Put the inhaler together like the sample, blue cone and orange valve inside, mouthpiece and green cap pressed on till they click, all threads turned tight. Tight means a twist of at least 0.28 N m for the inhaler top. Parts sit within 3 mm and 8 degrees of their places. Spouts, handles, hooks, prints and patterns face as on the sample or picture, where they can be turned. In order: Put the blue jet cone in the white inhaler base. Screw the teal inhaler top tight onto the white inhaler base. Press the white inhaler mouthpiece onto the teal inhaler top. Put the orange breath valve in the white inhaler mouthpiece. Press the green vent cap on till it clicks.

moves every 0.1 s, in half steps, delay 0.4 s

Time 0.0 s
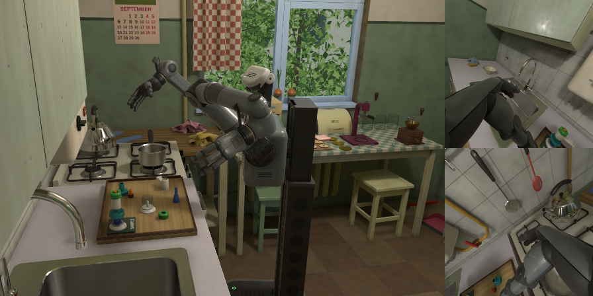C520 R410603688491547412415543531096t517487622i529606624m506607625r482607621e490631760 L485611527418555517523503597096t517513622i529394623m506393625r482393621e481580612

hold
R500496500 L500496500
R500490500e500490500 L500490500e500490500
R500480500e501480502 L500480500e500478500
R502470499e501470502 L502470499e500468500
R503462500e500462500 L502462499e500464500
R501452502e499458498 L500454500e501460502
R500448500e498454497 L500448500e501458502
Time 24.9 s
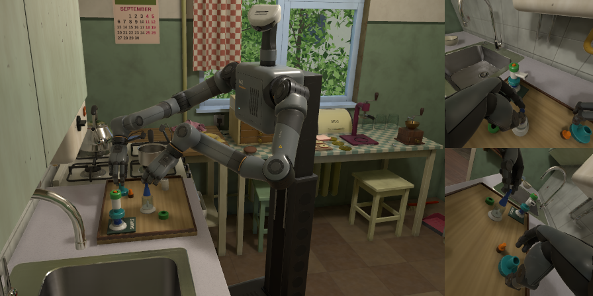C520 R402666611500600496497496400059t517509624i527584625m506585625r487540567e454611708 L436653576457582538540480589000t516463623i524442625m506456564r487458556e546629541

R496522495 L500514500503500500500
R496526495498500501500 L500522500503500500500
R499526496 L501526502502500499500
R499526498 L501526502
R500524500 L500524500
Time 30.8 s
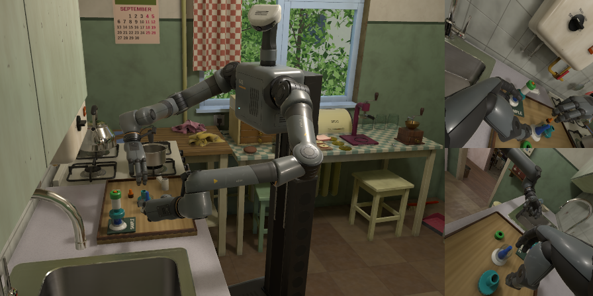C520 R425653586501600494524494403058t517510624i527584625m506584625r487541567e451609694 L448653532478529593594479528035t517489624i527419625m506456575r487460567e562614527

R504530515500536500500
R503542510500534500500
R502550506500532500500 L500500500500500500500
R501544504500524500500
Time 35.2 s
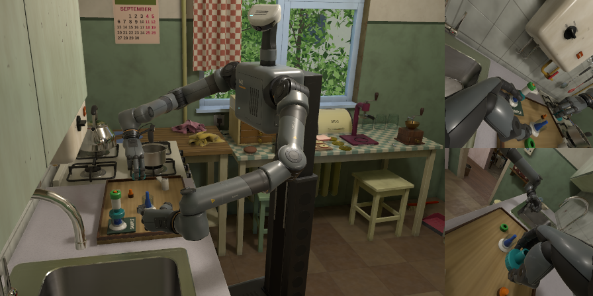C520 R422654596500600495530495405040t516518623i526575625m506575625r486542556e450605701 L449654525486521597597484517035t517489624i527419625m506456575r487460567e551616530

R526508452500468500500
R524514462500470500500
R519516473500472500500
R511514484500480500500
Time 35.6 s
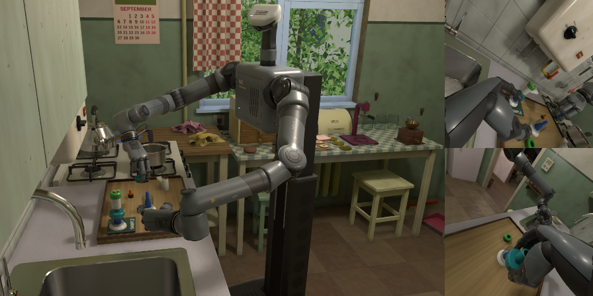C520 R427653586502600495553495415040t516518623i526575625m506575625r486543556e449604688 L449654525486521597597484517035t517489624i527419625m506456575r487460567e551616530

R504510492500488500500
R500504497498494501500
hold
hold
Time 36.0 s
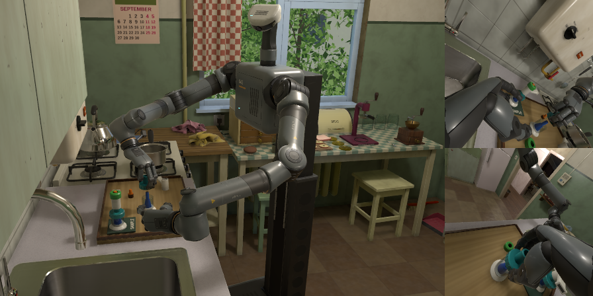C520 R432656577503600496571495430040t516518623i526575625m506575625r486543556e450603673 L449654525486521597597484517035t517489624i527419625m506456575r487460567e551616530

hold
R500502503502500499500
R500508503
R498514501500500497500
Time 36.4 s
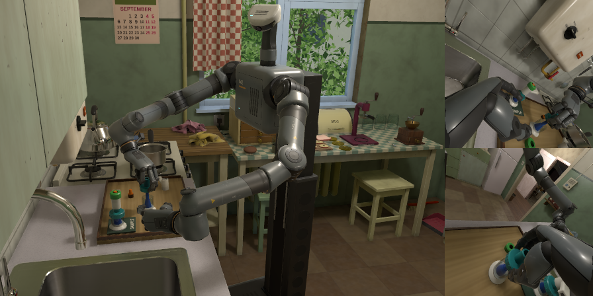C520 R433657576503600496575495434040t516518623i526575625m506575625r486543556e451603670 L449654525486521597597484517035t517489624i527419625m506456575r487460567e551616530

R500520503
R501522502
R500522500t507540486
R500520500
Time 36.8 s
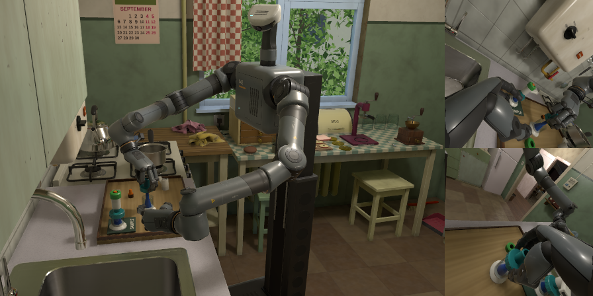C520 R433658576503600496575495434040t516518623i526575625m506575625r486543556e451603670 L449654525486521597597484517035t517489624i527419625m506456575r487460567e551616530

R500520500
R500518500e501500494
R500516500
R500514503
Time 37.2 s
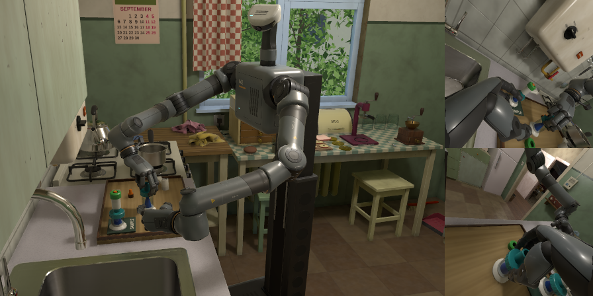C520 R432662577504600496575494434040t516518624i526575625m506575625r486543556e452604668 L449654525486521597597484517035t517489624i527419625m506456575r487460567e551616530

R501510502500504500500
R501510502500532500500t503541485m500480493
R501512502500562500500 L499500498
R500512503500580500500
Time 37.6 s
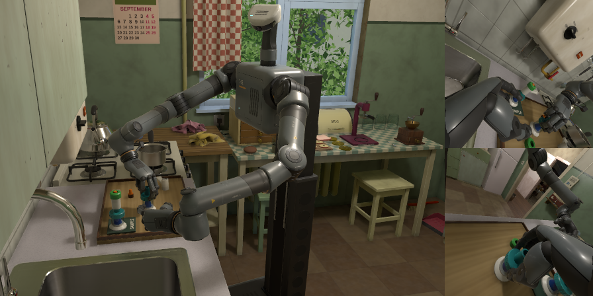C520 R432666577504600496575494434040t519518624i526575625m506574624r486543556e453605667 L449654525486521597597484517035t517489624i527419625m506456575r487460567e551616530

R500512503500588500500
R501512502499590498500
R503512500499590498500
R504512499499590498500
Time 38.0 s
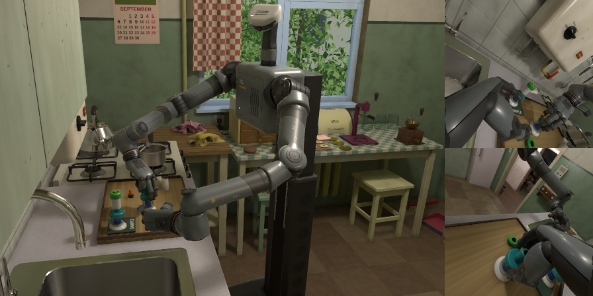C520 R432666576503600495558495419040t518518624i526575625m506574624r486543556e452608676 L450654525486521597597484517035t517489624i527419625m506456575r487460567e551616530

R504510499498594501500
R503510498498600501500
R502510496500604500500
R502510496500606500500
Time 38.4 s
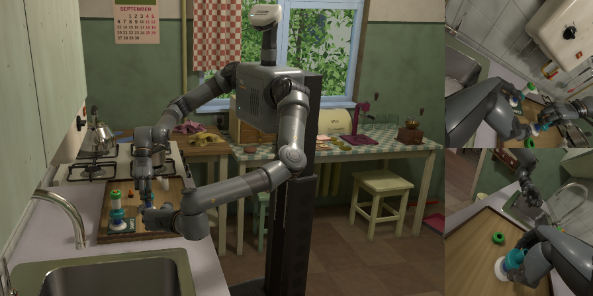C520 R432666577499600494497494400040t518518624i526574625m506574624r486543556e454614690 L450654525486521597597484517035t517489624i527419625m506456575r487460567e551616530

R500510497500606503500
R500510497501606502500e551516405
R499510496500606500500e546496396 Le502494496
R499512496500606500500e531472393
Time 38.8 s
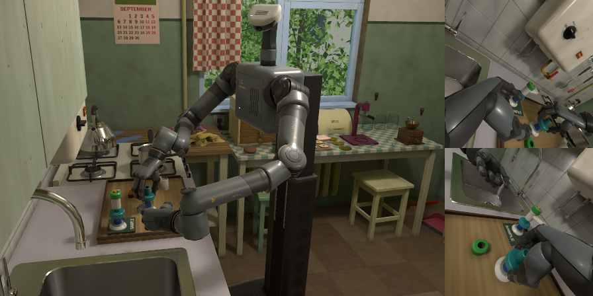C520 R433666577496600494432493427040t517518623i526574625m506574624r486543556e466628687 L449654526486521597597484517035t517489624i527419625m506456575r487460567e551616530

R500512497501606502500e508444395
R499512498501602502500e498428398
R496510498503592500500e503420409
R497508500502574499500t504528493i499486497m500486496e507428424
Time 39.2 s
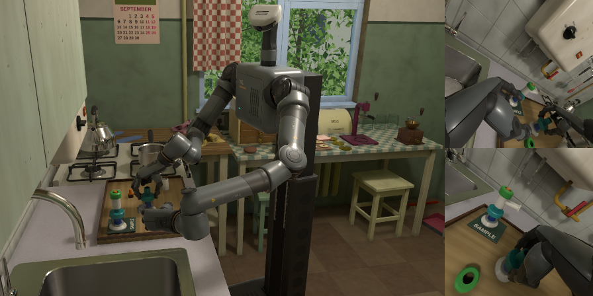C520 R433667576493600498400493497040t516518623i526574625m506574624r486543556e477632667 L450654526486521597597484517035t517489624i527419625m506456575r487460567e551616529

R498500501500540500500t501507499i500497499m500496499e501458462
R498496501500510500500t500499500i500501500m500501500
R498496501500498500500t500499500i500501500m500501500e488494504
R498498501500492500500t500499500i500502500m500502500e483496511
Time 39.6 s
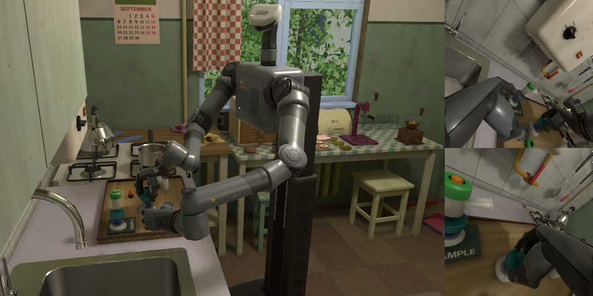C520 R433667576493600503424493565040t516518623i526574625m506575624r486543556e477618646 L450654526486521597597484517035t517489624i527419625m506456575r487460567e551616529

R500498500500486500500t500499500i500502500m500502500e477498520
R500498500500474500500t501493500i501506500m500506500r500499503e464500532
R500498500500452500500t501490500i501510500m500510500r500498506e445498553
R500500503500432497500t501493500i501508500m500508500r500498508
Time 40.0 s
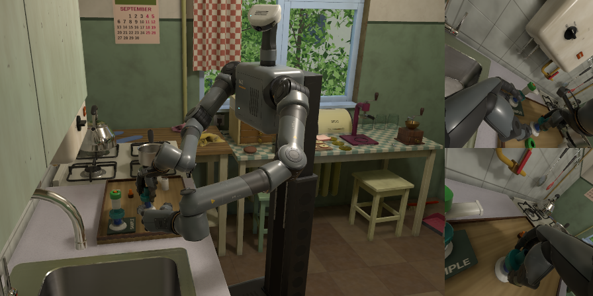C520 R433667576494600504436493576045t516515623i526576625m506576625r486543556e477613642 L449654525486521597597484517035t517489624i527419625m506456575r487460567e551616529

R501502504500416497500i500503500m500503500r500499506e436498587
R501502504500404497500t500501500r500500504
R502500503500402497500t500501500
R501498502499402498500r500500502
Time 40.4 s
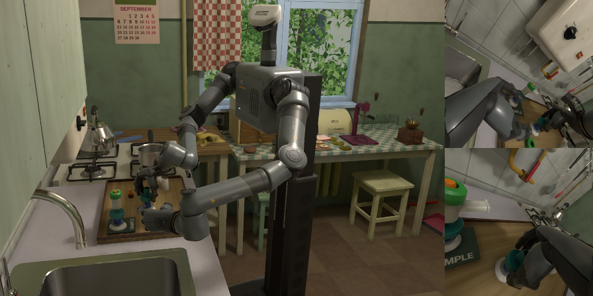C520 R432666576493600503421492560056t516510624i527583625m506582625r487541559e469613649 L450654525486521597597484517035t517489624i527419625m506456575r487460567e551616529

R501498502499400498500
R501500502500400497500
R498500501500402497500e470454566
R497498500499402498500
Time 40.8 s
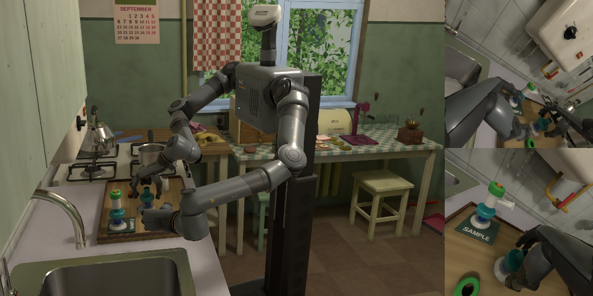C520 R432666576493600499400493497062t517508623i527586625m506586625r487541565e456611668 L449654525486521597597484517035t517489624i527419625m506456575r487460567e551616529

R497498500499402498500e472428526
R499498498500408497500
R495496496499428498500
R492494496499446498500
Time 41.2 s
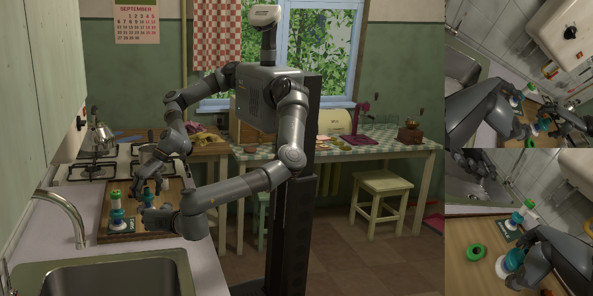C520 R433667577495600497429494430062t517508623i527586625m506586625r487540567e448604686 L449654525486521597597484517035t517489624i527419625m506456575r487460567e551616529

R494496499499454498500e495446464
R496496498500456500500e500486474
R499498498500448500500e507540490
R502498499502440499500e514574489
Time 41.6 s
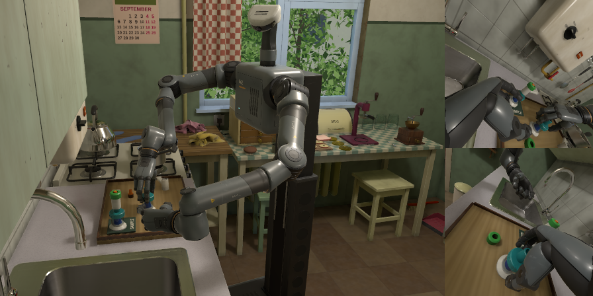C520 R433667577498600495487495401062t517508623i527586625m506586625r487540567e443587687 L449654525486521597597484517035t517489624i527419625m506456575r487460567e551616529

R501500502502438499500e520574477
R500502500500426500500
R499500498501412502500
R500498497501414502500
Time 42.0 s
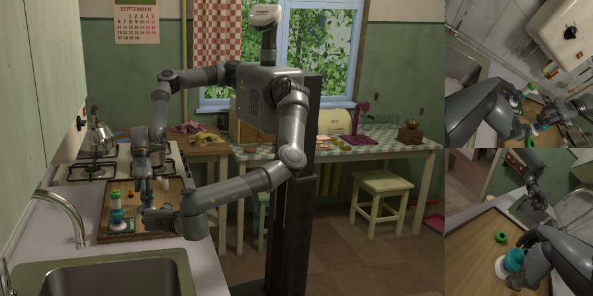C520 R432666576499600495522495403062t517508623i527586625m506586625r487540567e443584682 L449654525486521597597484517035t517489624i527419625m506456575r487460567e551616529

R500498497500426500500
R499498498501442502500
R500498500501468502500
R500500503
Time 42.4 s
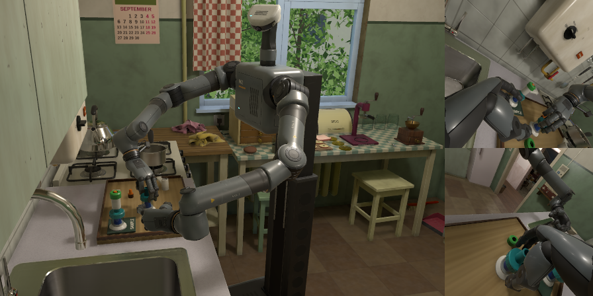C520 R432666577502600496570496429061t517508623i527586625m506586625r487540567e448596670 L449654526486521597597484517035t517489624i527419625m506456575r487460567e551616529

hold
hold
hold
R497500500t500502500i500499500m500499500
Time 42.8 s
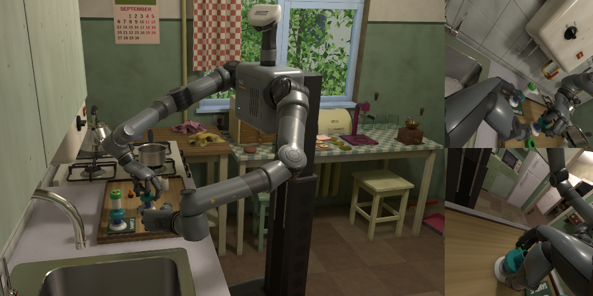C520 R433666576504600497593495463061t517508623i527586625m506586625r487540567e457594650 L449654525486521597597484517035t517489624i527419625m506456575r487460567e551616529

R498502501501500502500t500505500i500495500m500495500
Rt500505500
Rt500505500i500495500m500495500
Rt500504500i500495500m500495500
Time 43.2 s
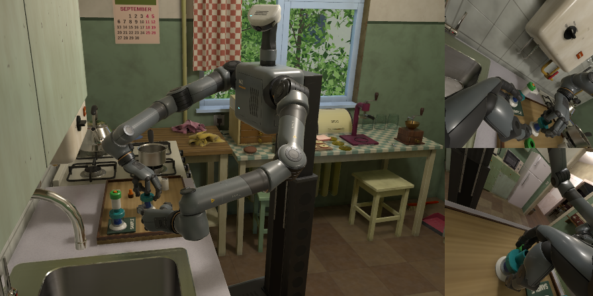C520 R432666577503600498593496464061t517508623i527586625m506586625r487540567e457594650 L449654525486521597597484517035t517489624i527419625m506456575r487460567e551616529

Rt500504500i500495500m500495500
Rt500504500i500495500m500495500
Rt500504500i500495500m500498500
Rt500499500i500495500m500500499
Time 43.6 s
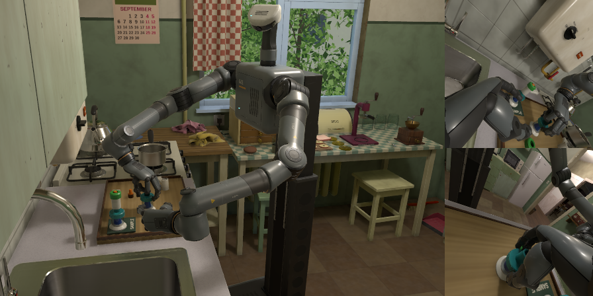C520 R432667577503600498593497464052t517512624i527581625m506581625r487540567e457594650 L449654525486521597597484517035t517489624i527419625m506456575r487460567e551616529

Rt500508499i500497499m500495498
R498500501t502524495i499490498m500488497r500500497
Rt504539489i499483496m500482495
Rt504541487i498481495m500481494r500500497
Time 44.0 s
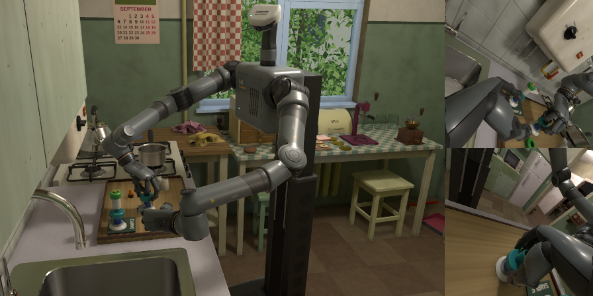C520 R432667577503600498593497464044t517515624i526575625m506577625r487540567e457594650 L449654525486521597597484517035t517489624i527419625m506456575r487460567e551616529

Rt504541486i498479495m500479493r500500497
R501506502500502500500m500478493r500500497
R500512500500508500500r500500497
R497512500500526500500r500500497
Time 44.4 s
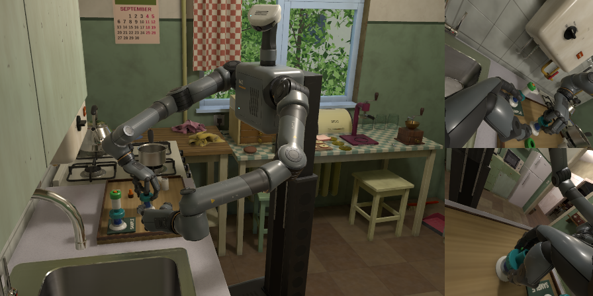C520 R432667577503600498593497464041t517518623i526574624m506576624r487540564e458594650 L449654525486521597597484517035t517489624i527419625m506456575r487460567e551616529

R498512501500544500500e457510581
R498512501500562500500r500501497e452504602
R498512501500582500500e457498614
R500512503500588500500e467490608
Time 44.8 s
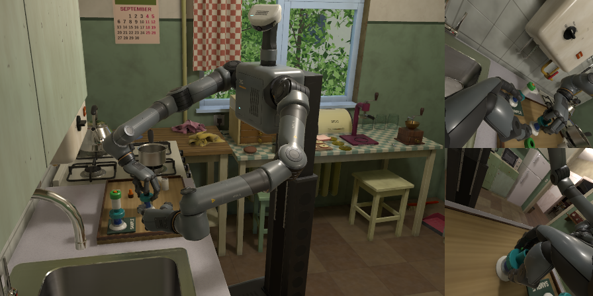C520 R432667577502600498591497459040t516518623i526574625m506575624r487540561e457595651 L450654525486521597597484517035t517489624i527419625m506456575r487460567e551616529

R500512503499578498500t506540486r500501499e477472578
R500512503499566498500e479444539
R498512504500560500500e483428518
R498512504500554500500e490438507
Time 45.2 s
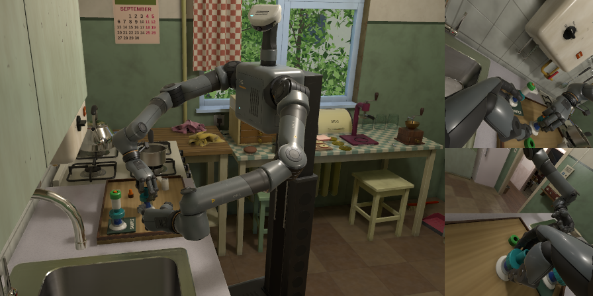C520 R432667576500600497560497420040t516519623i526574625m506576624r487541557e448595671 L450654525486521597597484517035t517489624i527419625m506456575r487460567e551616529

R499512506499546498500e496474511
R501512504499544498500
R502512503500546497500
R502514503502560499500
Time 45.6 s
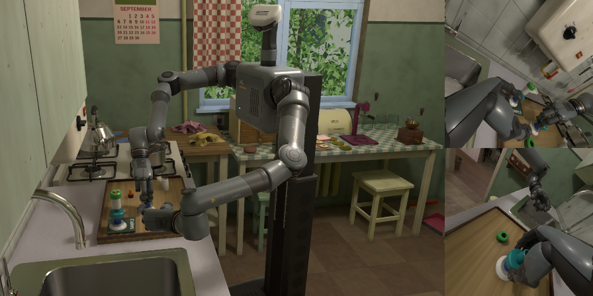C520 R432667576499600496516496401040t517519623i526574625m506576624r487542557e443584681 L450654525486521597597484517035t517489624i527419625m506456575r487460567e551616529

R502512503500582500500
R501512504498598501500
R500512503500600500500i498478494r500501500e529574472
R500512503501600502500e529554445
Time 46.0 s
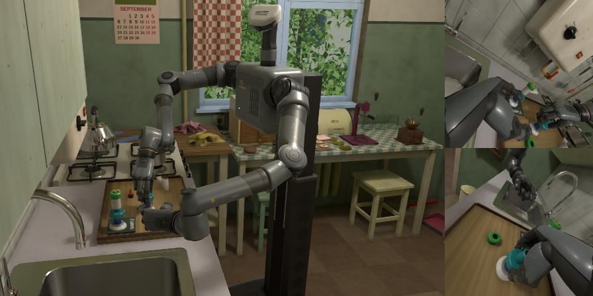C520 R433667576499600496482495402040t516519623i526574625m506576624r487542557e443584685 L449654525486521597597484517035t517489624i527419625m506456575r487460567e551616529

R500512503501600502500e533548432
R500512503501600502500e540544421
R500512503501600502500e549538412
R500512503500602500500e555530407
